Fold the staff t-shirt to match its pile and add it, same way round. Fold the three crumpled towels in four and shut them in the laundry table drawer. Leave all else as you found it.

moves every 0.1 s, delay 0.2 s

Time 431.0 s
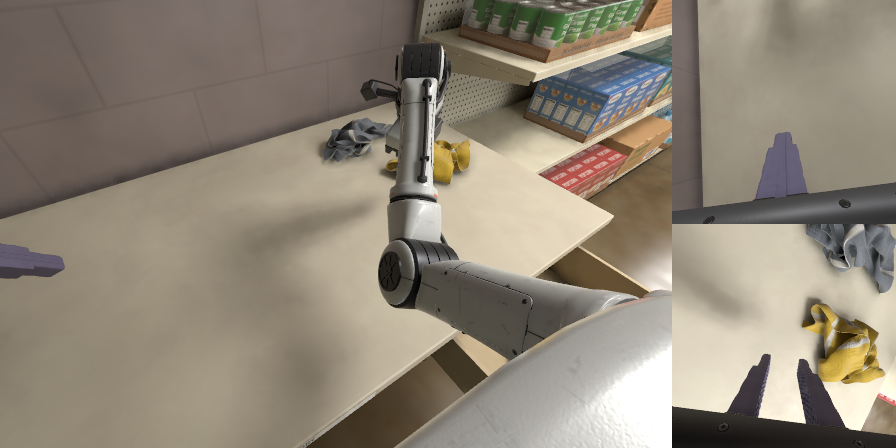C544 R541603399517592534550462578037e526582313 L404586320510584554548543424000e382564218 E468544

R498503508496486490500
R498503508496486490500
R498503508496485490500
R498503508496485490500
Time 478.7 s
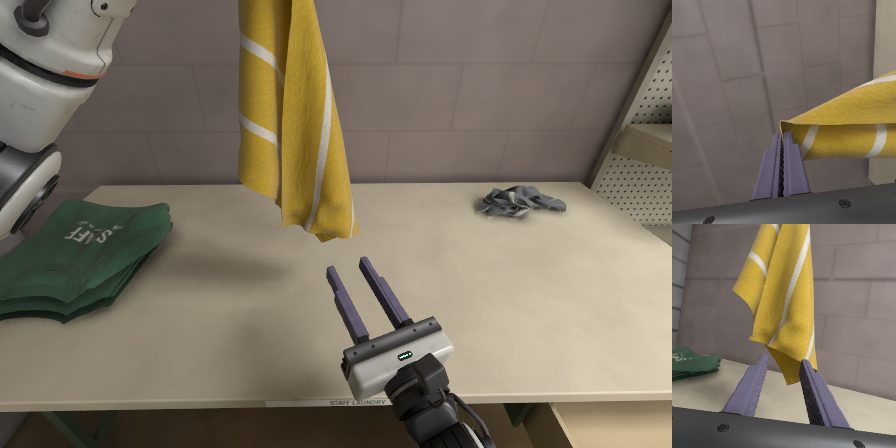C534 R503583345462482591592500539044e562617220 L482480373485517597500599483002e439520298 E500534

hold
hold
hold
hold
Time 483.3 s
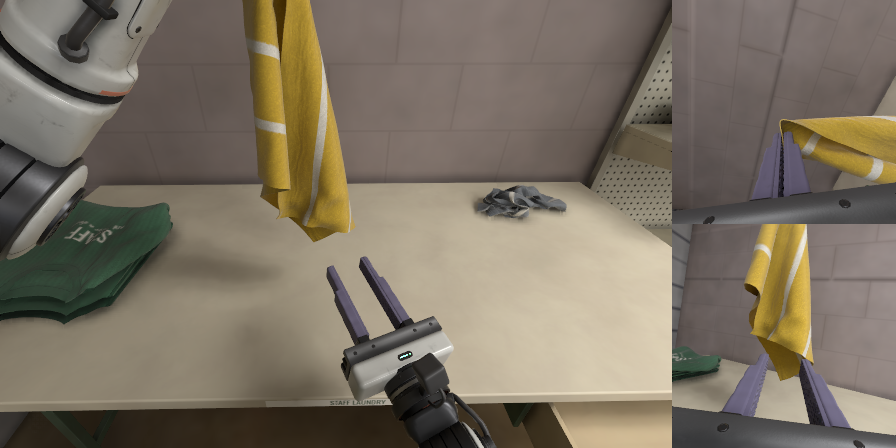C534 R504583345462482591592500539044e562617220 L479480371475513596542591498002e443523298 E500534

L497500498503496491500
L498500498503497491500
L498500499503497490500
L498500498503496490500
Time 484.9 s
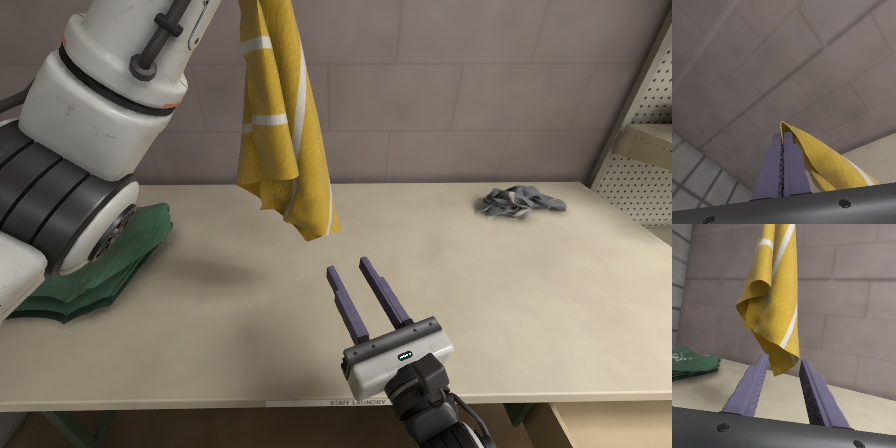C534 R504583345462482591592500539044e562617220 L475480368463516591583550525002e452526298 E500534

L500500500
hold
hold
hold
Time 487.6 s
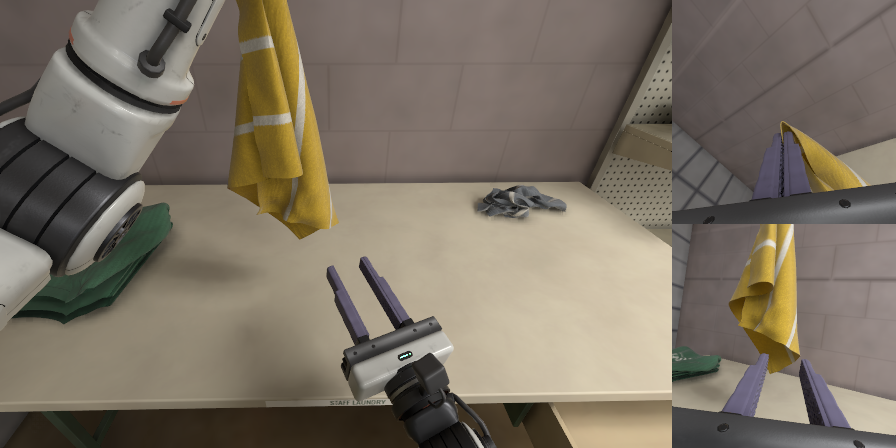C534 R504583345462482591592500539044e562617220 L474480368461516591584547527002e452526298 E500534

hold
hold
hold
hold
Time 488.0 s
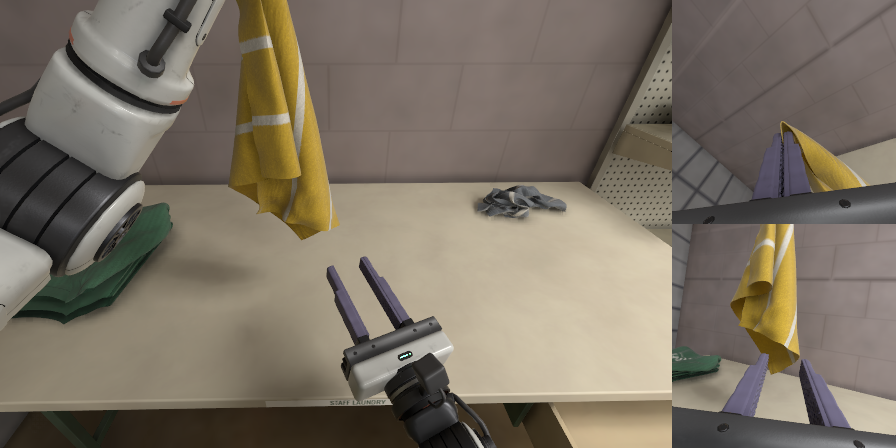C534 R504583345462482591592500539044e562617220 L474480368461516591584547527002e452526298 E500534

hold
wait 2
Re508500505
Re514499508
Re515498509
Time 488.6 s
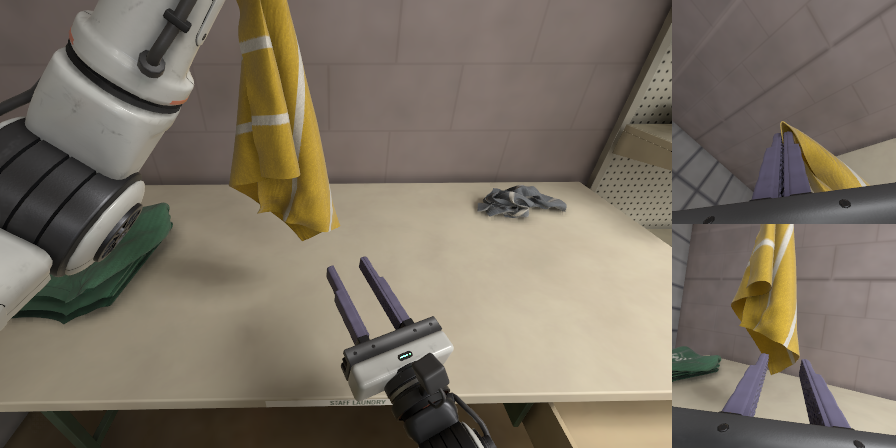C534 R504583345462482591592500539044e564617221 L474480368461516591584547527002e452526298 E500534

Re516498510
Re518497512
Re520496514
Re522494516
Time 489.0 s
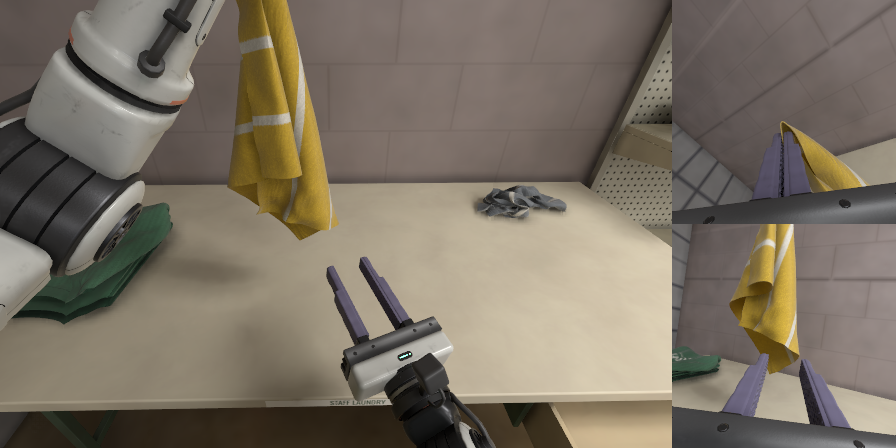C534 R503583345462482591592500539044e571616225 L474480368461516591584547527002e452526298 E500534

Re524493519
Re525490522
Re526488524
Re526485526
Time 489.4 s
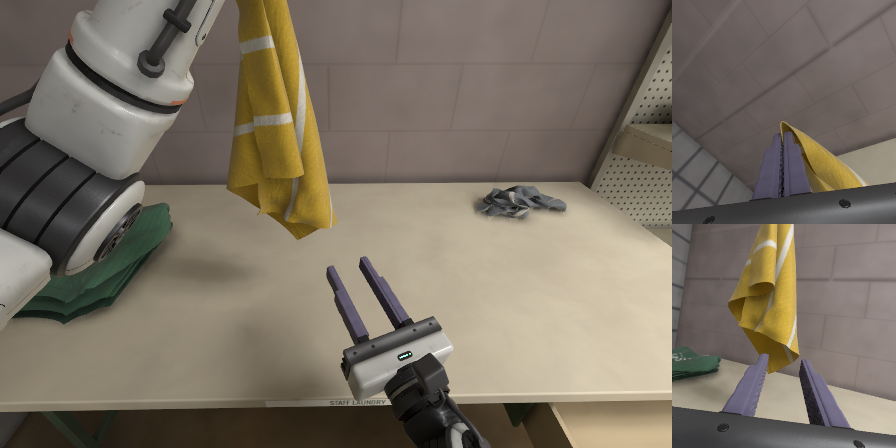C534 R503583345462482591592500538044e581613233 L474480368461516591584547527002e452526298 E500534

Re525483528
Re523481529
Re520479529
Re518477529
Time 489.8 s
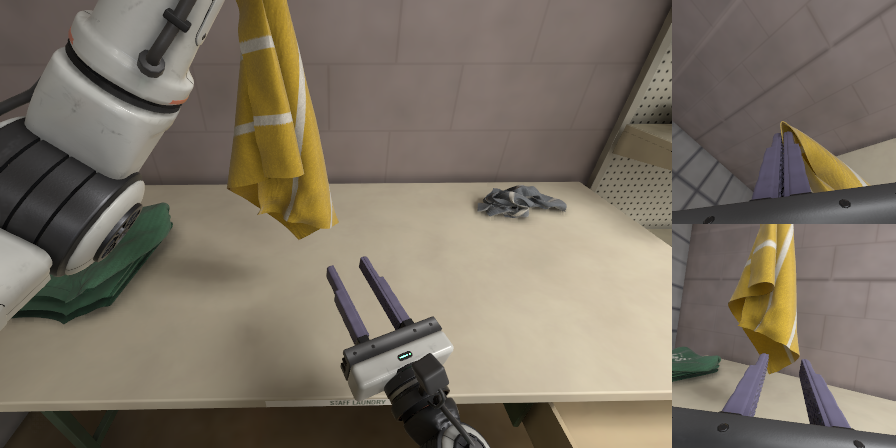C534 R504583345462482591592500538044e592606244 L474480368461516591584547527002e452526298 E500534

Re515476529
Re513475528
Re510475528
Re507474527
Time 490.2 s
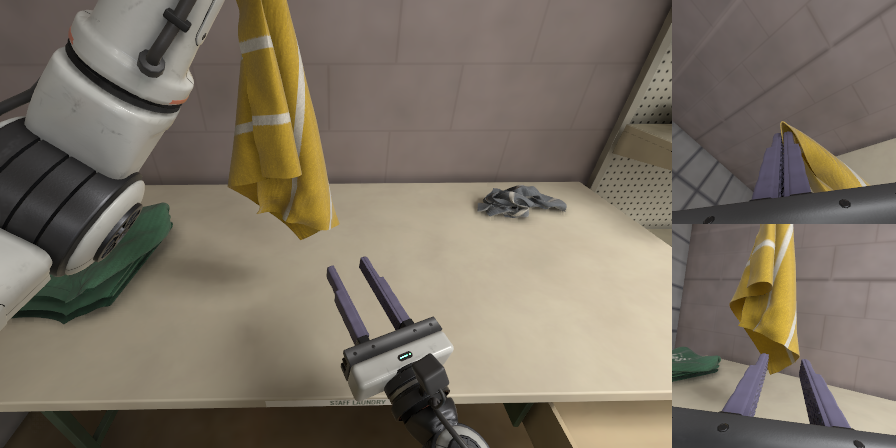C534 R504583345462482591592500538044e599596257 L474480368461516591584547527002e452526298 E500534

Re505473526
Re503473526
R497500501500501500496e497477525
R487496505500505500500e479493522
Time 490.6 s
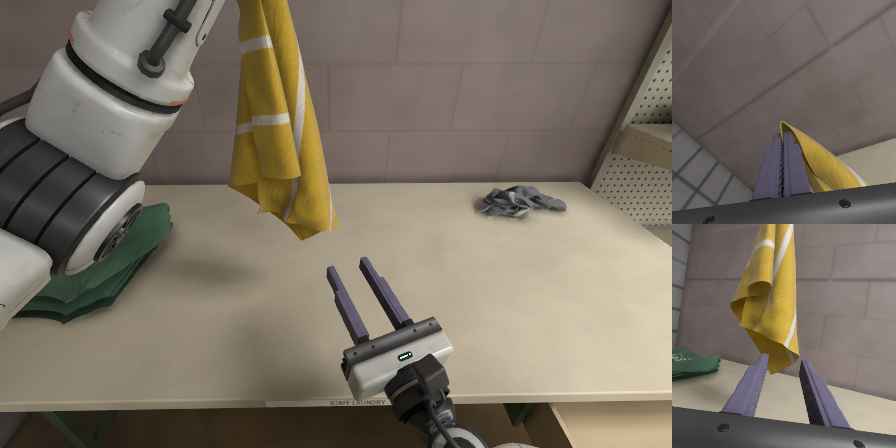C534 R504583345462482591592500539044e602584269 L474480368461516591584547527002e452526298 E500534

R476493509501509500500e462509519
R472492510501510500500
R472492510501510500500
R473492510501510500500 L500500500500501500500
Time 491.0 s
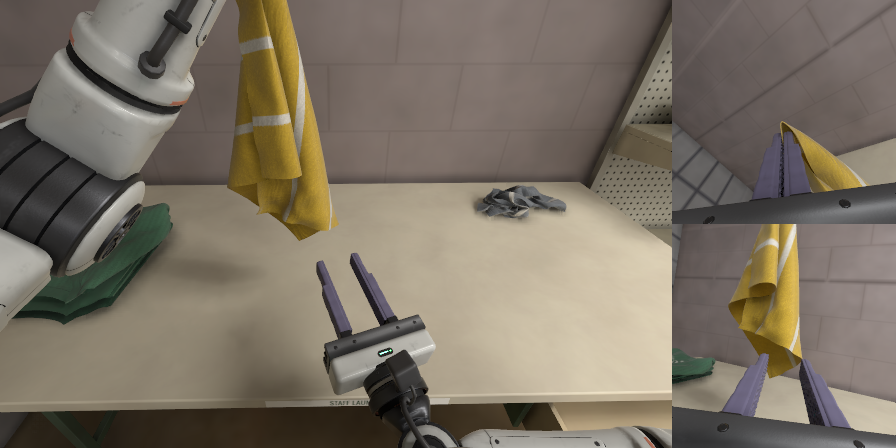C534 R497581347471481594595500530040e588585277 L474480368461516591584547527002e452526298 E500534

R473492509501510500500e451507509
R473491509501510500500e450503508
R473491509501510500500e450501505
R473492509501510500500e450499502
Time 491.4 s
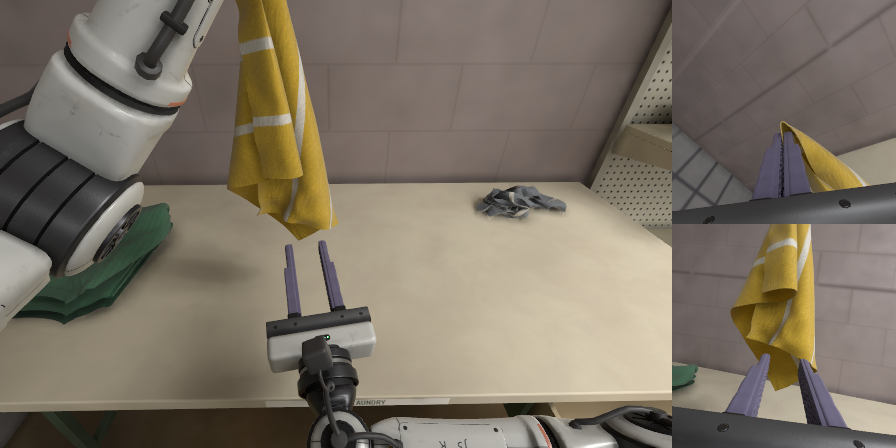C534 R485577352486479597599499515040e566589281 L474480368462516591584547527002e452526298 E500534

R473492509501510500500e449496499
R473492509501510500500e449492497
R475492508501509500500
R485495505
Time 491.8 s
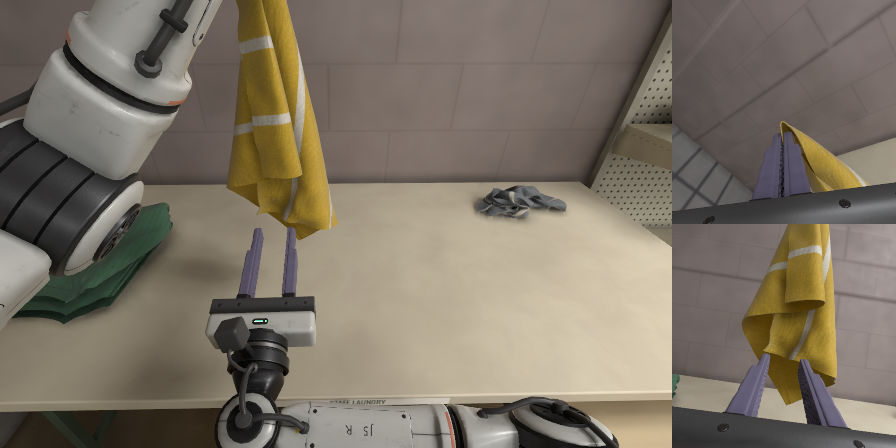C534 R473573356501477597600499498040e543587281 L474480368462516591584547527002e452526298 E500534

hold
hold
R501500500500500500500
hold
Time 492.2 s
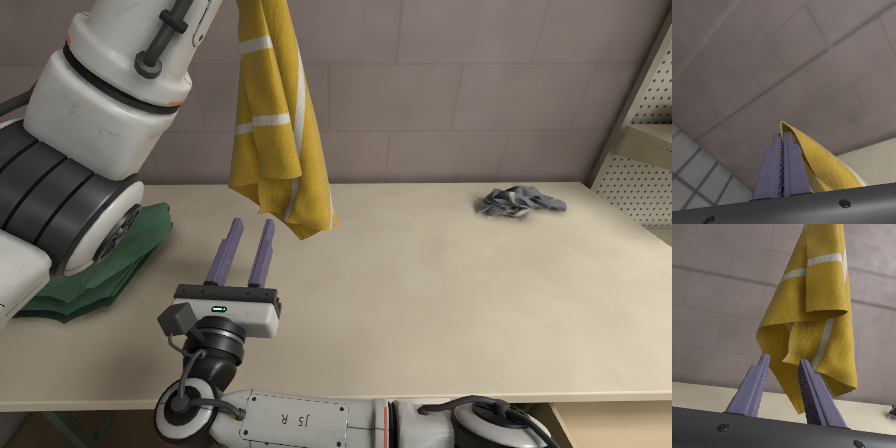C534 R467571358507476597600500492040e536585280 L474480368462516591584547527002e452526298 E500534

hold
hold
hold
R501499506
R503498513
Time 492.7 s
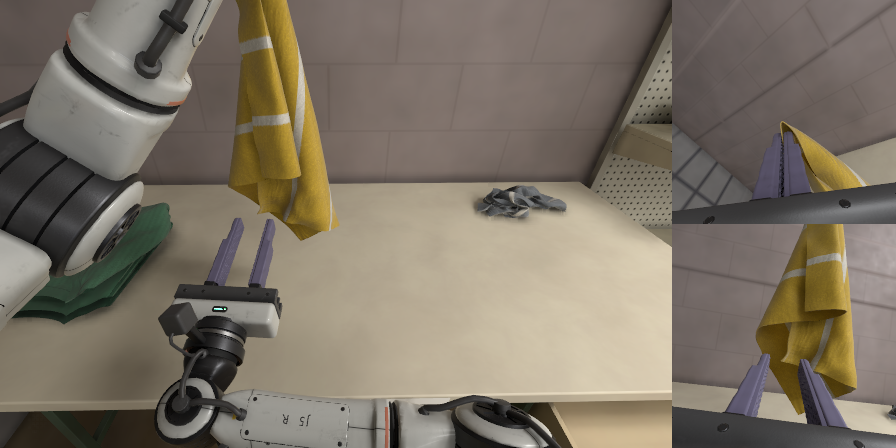C534 R467571358508476597600500492040e536585280 L474480368462516591584547527002e452526298 E500534

R505498516501500501500
R504498515
R503497515500499500500
R502496514
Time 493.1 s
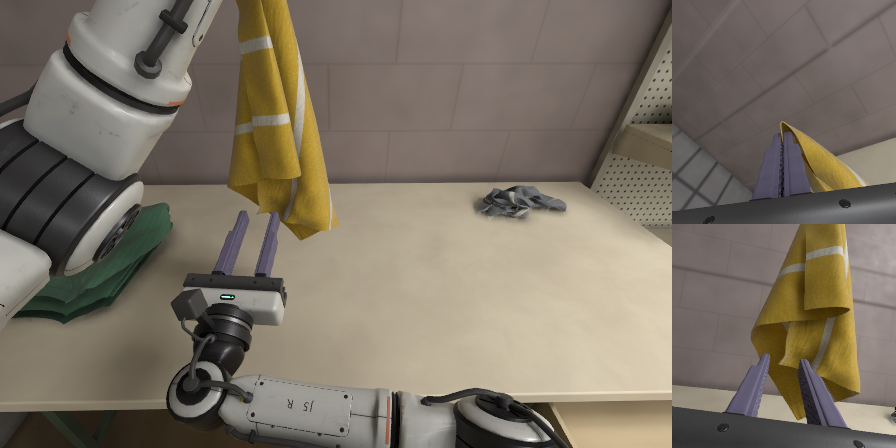C534 R469571364508475597600500492040e537584282 L474480368462516591584547527002e452526298 E500534

R502496514
R502497513
R501498508
hold
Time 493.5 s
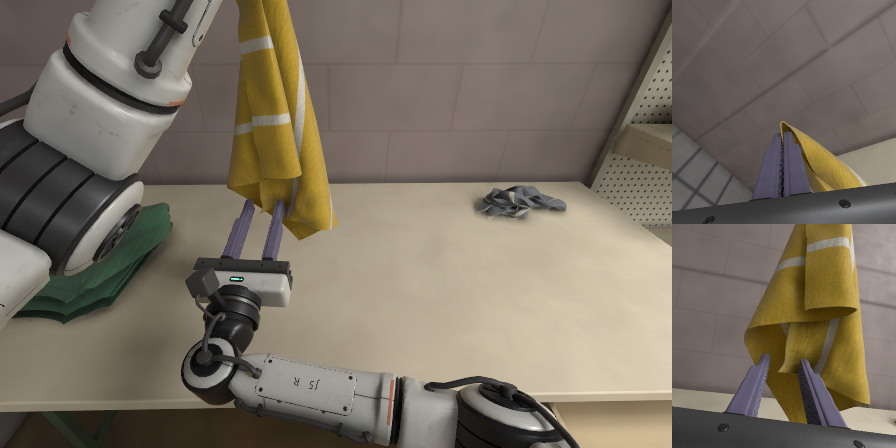C534 R470569370507475597600500493040e537582283 L474480368462516591584547527002e452526298 E500534

hold
hold
hold
hold
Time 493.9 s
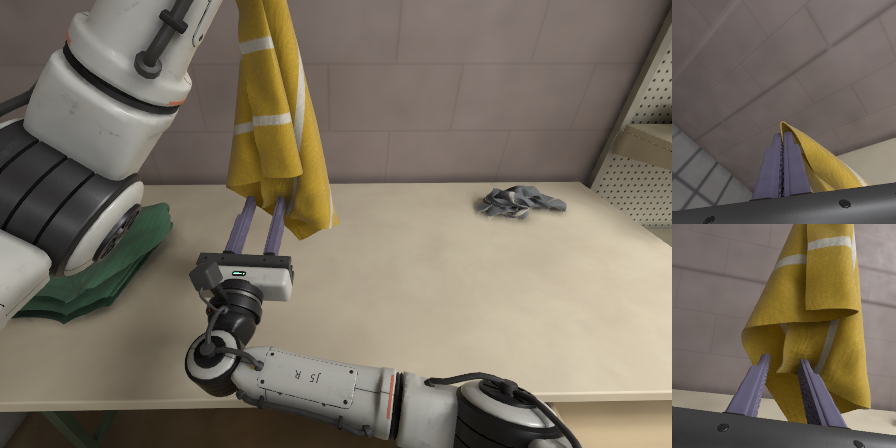C534 R470569371507476597600500493040e537582283 L474480368462516591584547527002e452526298 E500534

hold
hold
hold
hold
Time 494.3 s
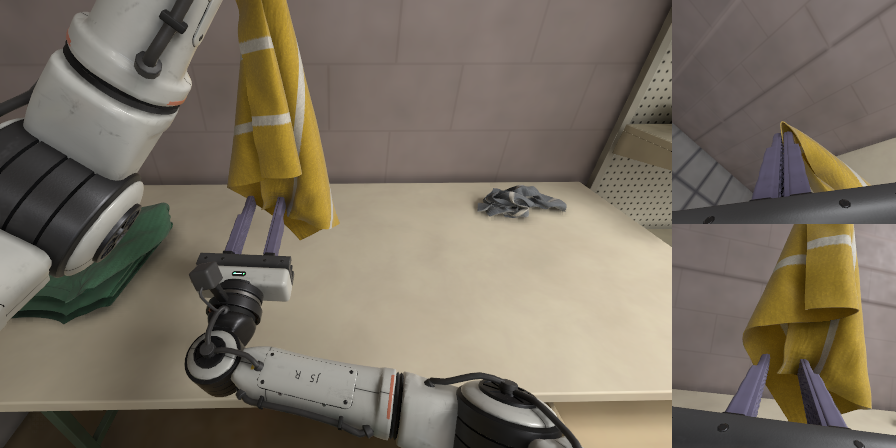C534 R470569371507476597600500493040e537582283 L474480368462516591584547527002e452526298 E500534

hold
hold
R500500500500500500496
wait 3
R500500500500500500496
hold
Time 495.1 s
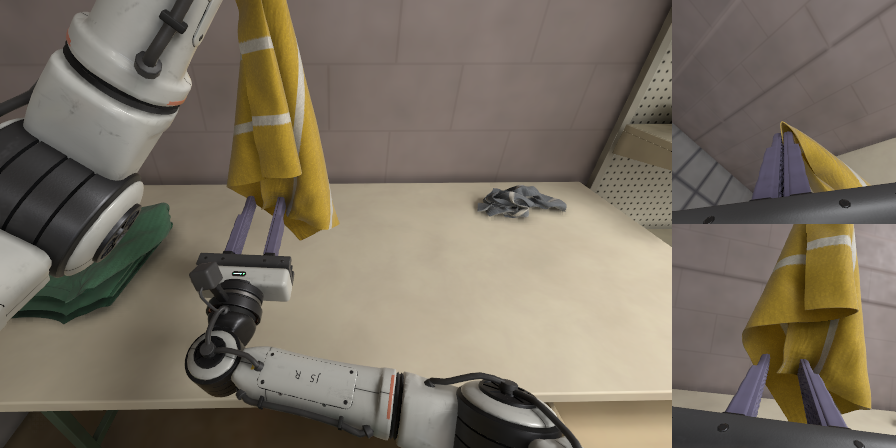C534 R470569371507476597600500493036e537582283 L474480368462516591584547527002e452526298 E500534

R500500500500500500496
hold
R500500500500500500496
hold
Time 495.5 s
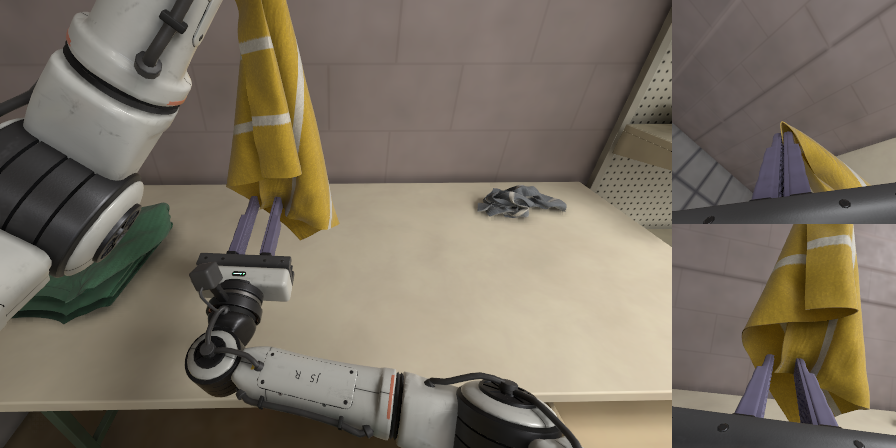C534 R470569371507476597600500493029e537582283 L474480368462516591584547527002e452526298 E500534

R500500500500500500496
hold
R500500500500500500496
hold
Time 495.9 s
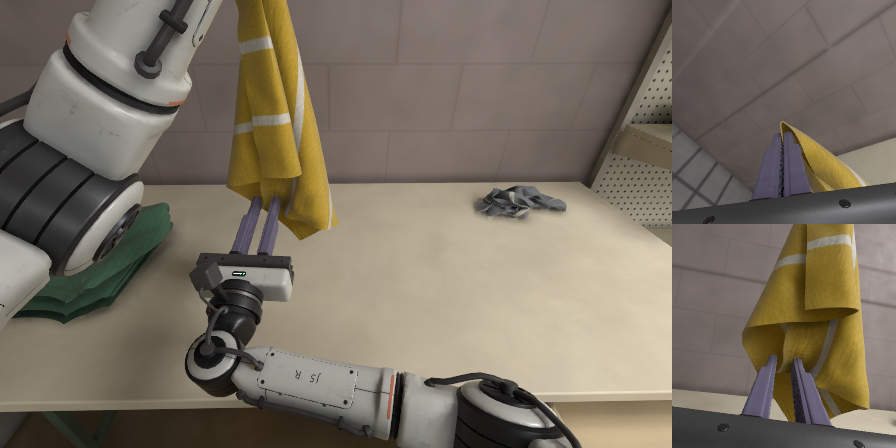C534 R470569371507476597600500493021e537582283 L474480368462516591584547527002e452526298 E500534

R500500500500500500496
hold
R500500500500500500497
hold
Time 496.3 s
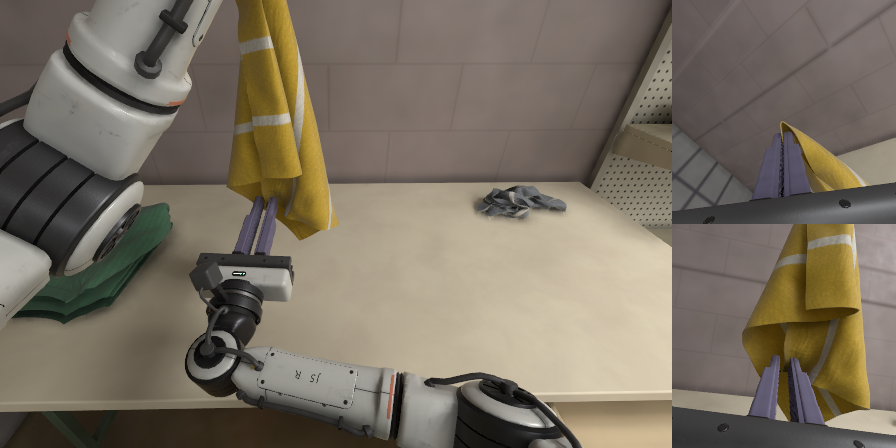C534 R470569371507476597600500493013e537582283 L474480368462516591584547527002e452526298 E500534

R500500500500500500497
hold
R500500500500500500497
hold
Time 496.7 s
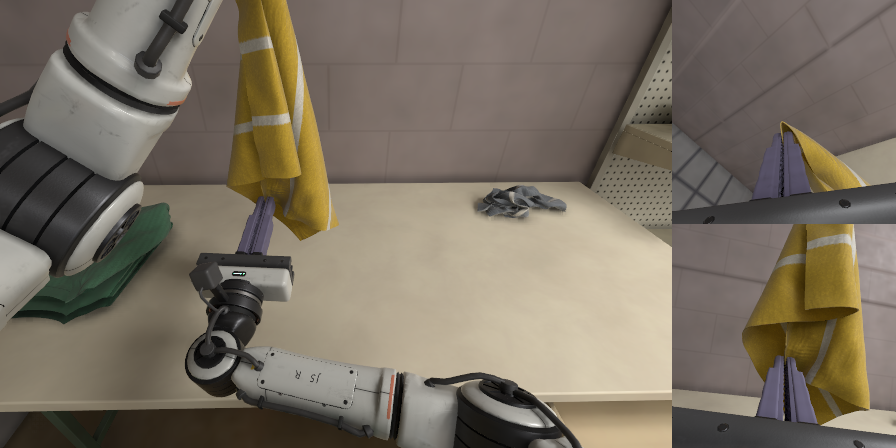C534 R470569371507476597600500493003e537582283 L474480368462516591584547527002e452526298 E500534

hold
hold
hold
R500500500500500500506
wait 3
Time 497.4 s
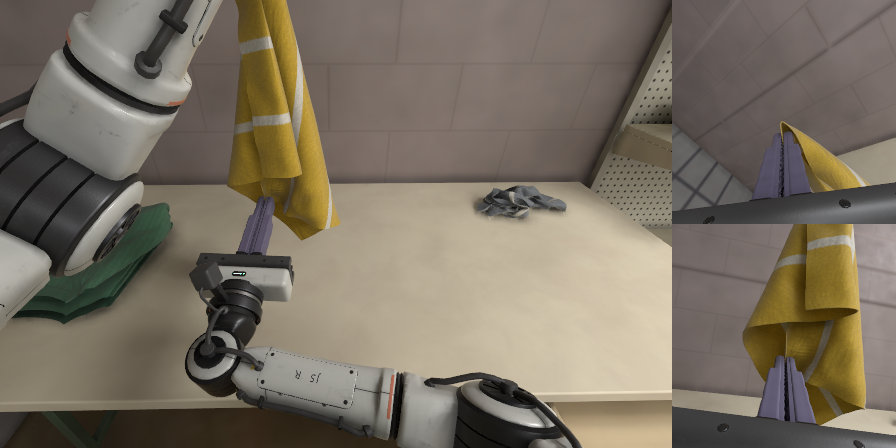C534 R470569371507476597600500493002e537582283 L474480368462516591584547527002e452526298 E500534

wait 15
R511496493499498494500 L496503500499505504500
R522492486498496488500e544503510 L493507499498510509500
R528492484498496486500e551500510 L491509498498512510500
R528492485498496486500e548498506 L491509498498513510500
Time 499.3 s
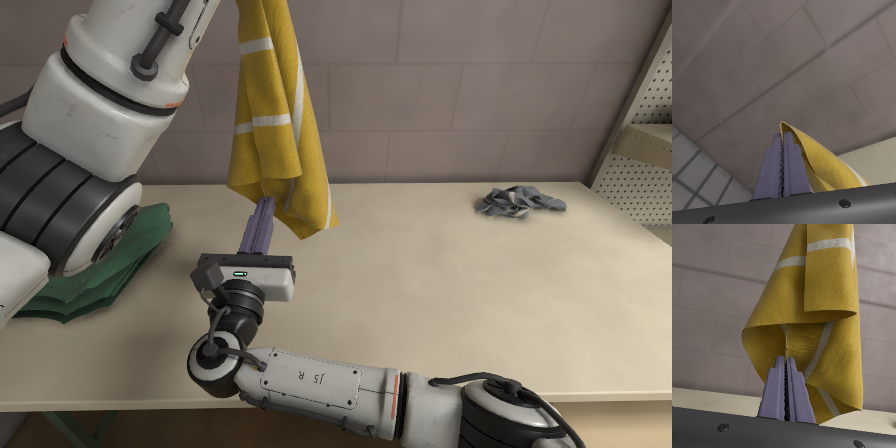C534 R473568369503477597600494495002e547583285 L473481368466515593583551522002e447529299 E500534

R527492484498496486500e546495504 L490509498498513510500
R526491484498496486500 L491509498498512510500
R527492484498496486500 L491509498497512510500
R527492484498495486500 L491509497497512511500
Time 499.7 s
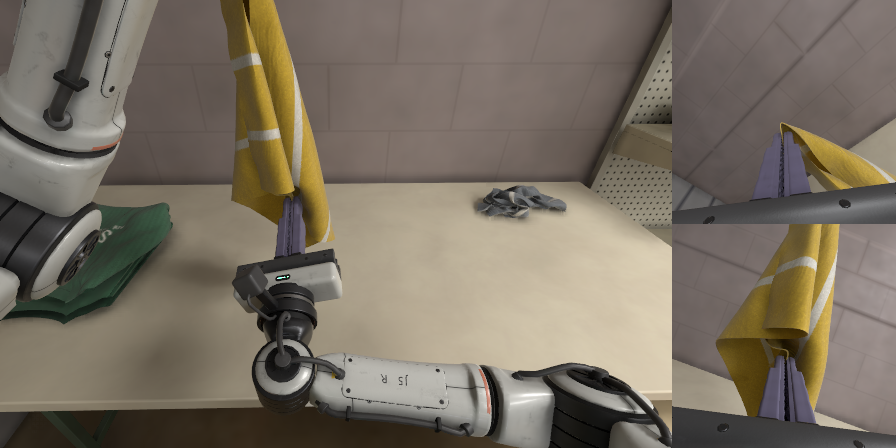C534 R485564362492481598596473503002e568580287 L469485367483514598576564504002e435537300 E500534

R527492484498495486500 L491509497498512510500
R527491486498496486500e542480496 L491510497498512510500
R526489491498496487500e539475496 L491511496498511509500
R525486496497496487500 L491512496498510508500
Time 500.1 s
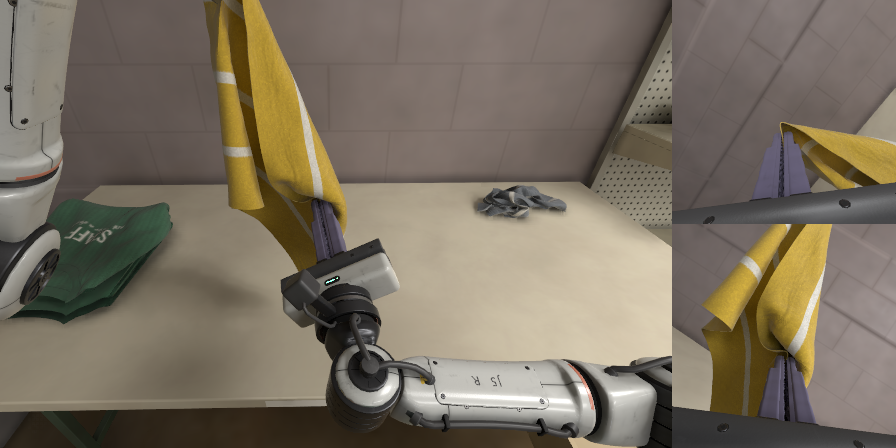C534 R497561354481487597588454511002e587574286 L465489366499516599564576489002e424543299 E500534

R525484498497496486500 L492513496498510508500
R524483498498495486500 L491514496498510508500
R524484498498495486500 L491513495498510508500
R525485499497496486500 L491513495498510508500
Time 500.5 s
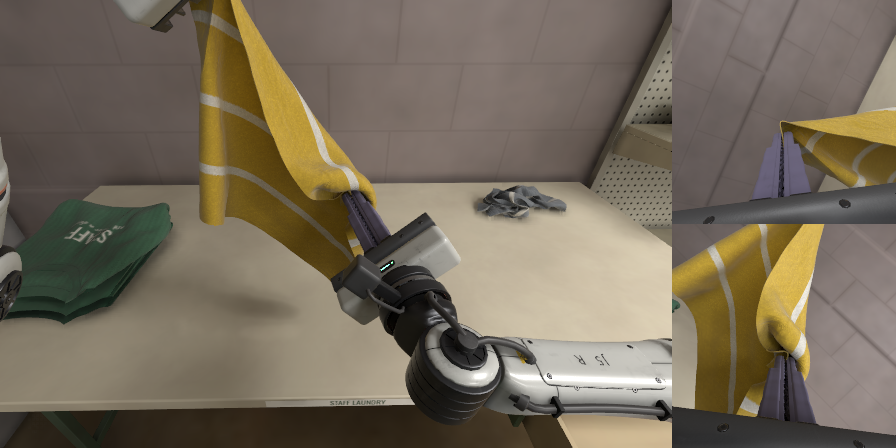C534 R508555352473496596575437519002e603562282 L462495364512519597551583478002e415548296 E500534

R525484499497496487500e531464481 L491513495498509508500
R525484499498495487500e530467476 L491514496498509508500
R525485498498495486500 L491514495498510508500
R525484499497495486500 L491514495498510508500
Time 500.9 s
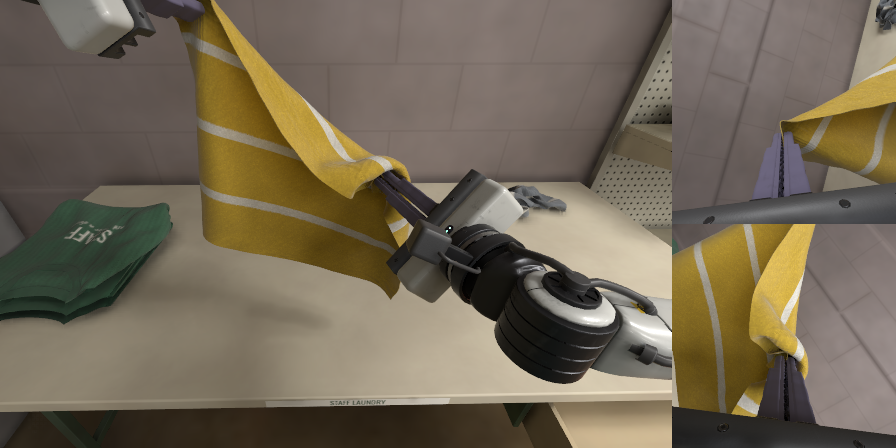C534 R519547352467506594559424526002e617547273 L458501362524524594537588469002e407552292 E500534

R521481501497496486500 L493515494498508507500
R518477502497496486500 L495516493498507506500
R516475503497495485500 L495517492499507506500
R515475503497495485500 L495517491499507506500
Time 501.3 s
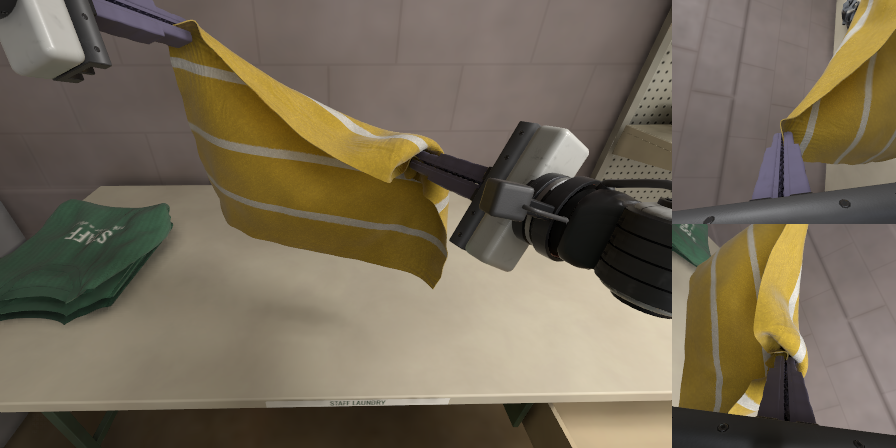C534 R529540351462518591539414533002e625536263 L454508359533529590522590462002e401556288 E500534

R516475503497495485500 L495517491498507505500
R516475503497495485500 L495517492498507505500
R516476503497495485500 L495517492499507506500
R514478502498495486500 L496516492499507506500
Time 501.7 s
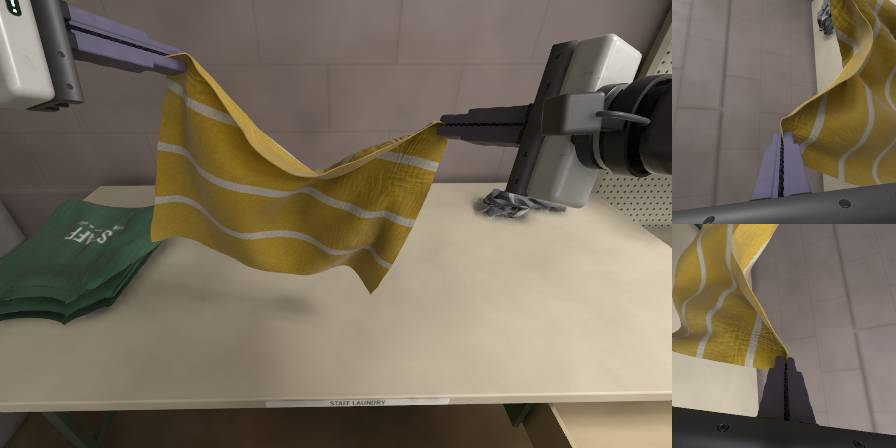C534 R537528353461530587517409539002e626526258 L452515355540534585510591459002e396561284 E500534

R509486501499497492500 L497509495
L499503498499501501500
hold
hold
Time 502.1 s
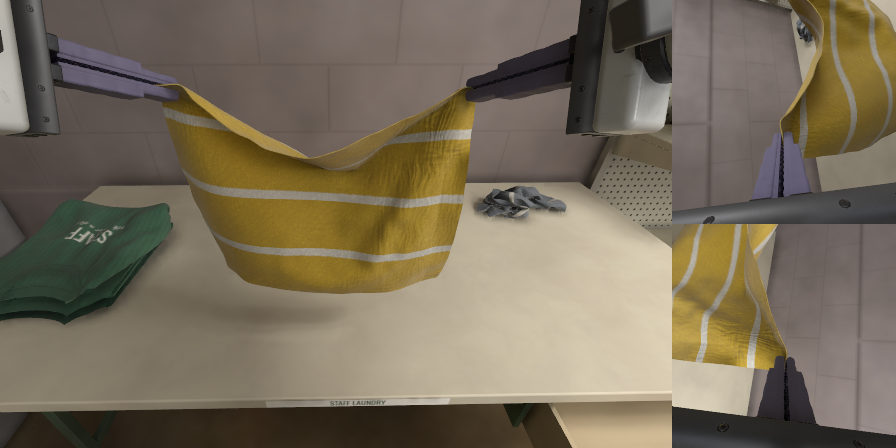C534 R541520353462539584500409542002e625522258 L450520353544537581501591458002e393563281 E500534

R500500500
R500500500
E500502
E500512
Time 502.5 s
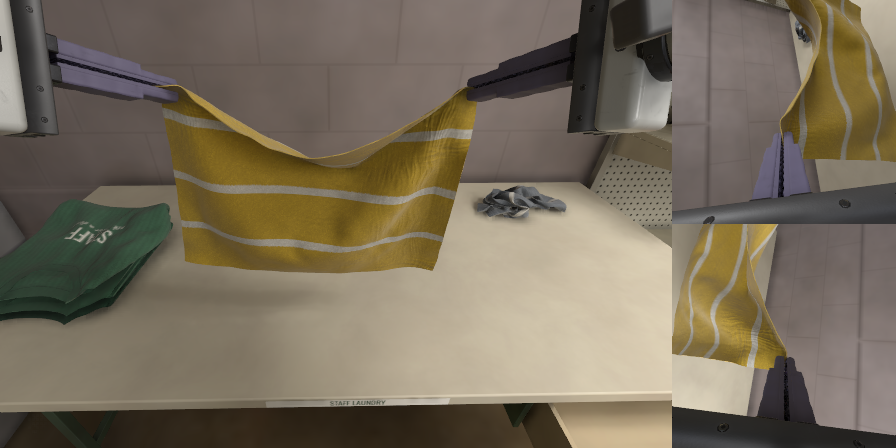C534 R542520353462539584500409542002e625523258 L450520353544538581501590457002e393563281 E500534

E500524
E500526
hold
hold
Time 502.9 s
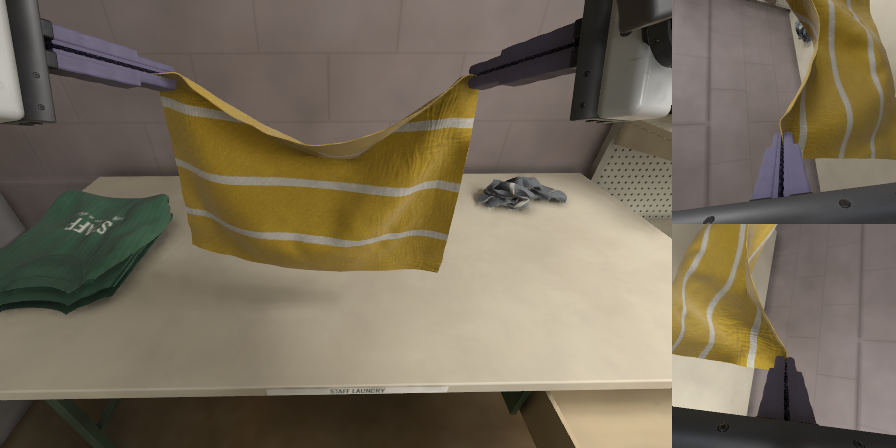C538 R542519354462539584500409542002e625521259 L450519353544538581501590457002e393561282 E500537

hold
hold
hold
hold
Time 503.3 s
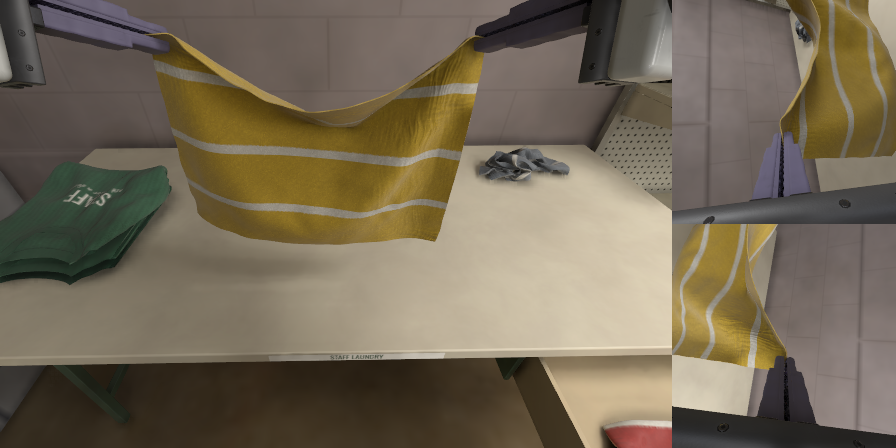C540 R541518354462539584500409542002e625520259 L450518354544538581501590457002e393560282 E500540

hold
hold
hold
hold
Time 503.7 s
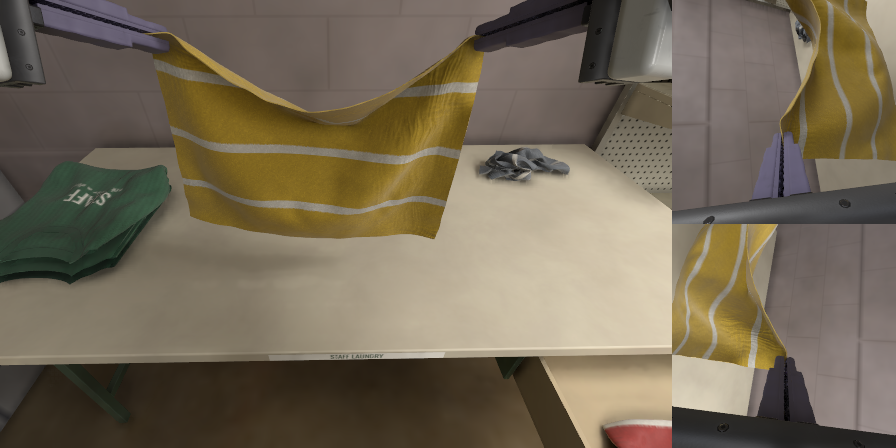C540 R541518354462539584500409542002e625520259 L450518354544538581501590457002e393560282 E500540

hold
hold
hold
hold
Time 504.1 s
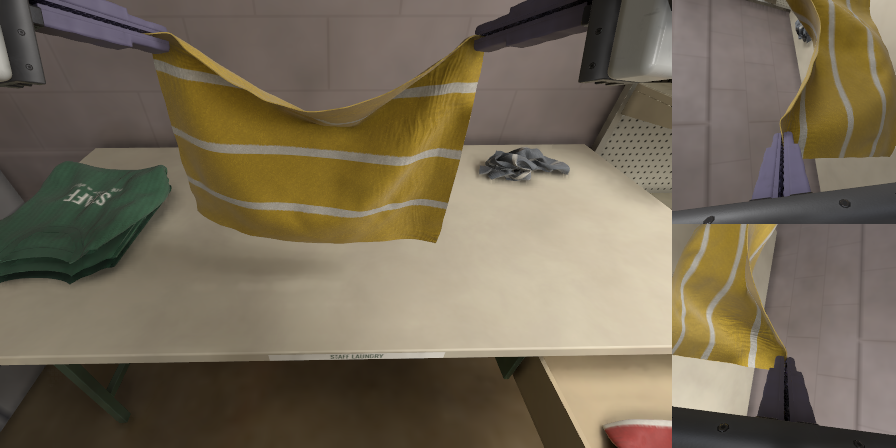C540 R541518354462539584500409542002e625520259 L450518354544538581501590457002e393560282 E500540

hold
hold
hold
hold
